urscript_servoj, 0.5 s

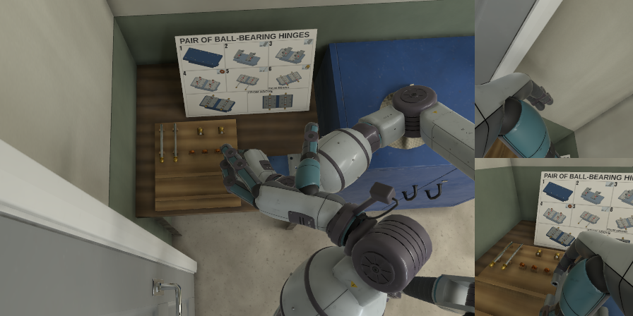R joints 49 42 -55 112 7 -97 130, 703 -226 124, 49 17 -86, 34 -94 0, 35, tips 22 20 153, 21 96 154, 9 55 79. L joints 80 0 -32 121 20 -111 116, 617 -145 707, 43 -82 -37, -85 -51 15, 119, tips 21 14 152, 30 -130 154, 6 -130 154. Torso joints 550. Base. Camera 602 88 1385, 8 -27 -96, -96 -29 0
servoj([0.8480, 0.7290, -0.9513, 1.9593, 0.1193, -1.6901, 2.2611]) # right
rq_move(180) # right
set_thumb([0.022, 0.020, 0.153]) # right
set_index([0.021, 0.096, 0.154]) # right
set_middle([0.009, 0.055, 0.079]) # right
servoj([1.4027, 0.0010, -0.5564, 2.1090, 0.3573, -1.9344, 2.0259]) # left
rq_move(0) # left
set_thumb([0.021, 0.014, 0.152]) # left
set_index([0.030, -0.130, 0.154]) # left
set_middle([0.006, -0.130, 0.154]) # left
set_torso([0.550])
set_base([0.000, 0.000, 0.0000])

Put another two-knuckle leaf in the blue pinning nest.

servoj([0.7336, 0.8793, -0.9360, 2.1579, 0.1415, -1.7356, 2.3022]) # right
rq_move(212) # right
set_thumb([0.023, 0.041, 0.150]) # right
set_index([0.024, 0.075, 0.150]) # right
set_middle([0.009, 0.056, 0.079]) # right
set_thumb([0.021, 0.013, 0.152]) # left
